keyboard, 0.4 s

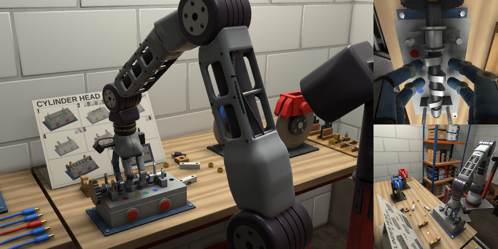R -162 493 1024, 2 100 5, -52 -3 85, 40, tips 18 -28 146, 18 28 147, -18 28 147, -18 -28 147. Base. Camera 591, 0 30 95, 100 1 0

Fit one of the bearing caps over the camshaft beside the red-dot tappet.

> r19 w1 x1 index 0 1 0 middle 0 1 0 ring 0 -1 0
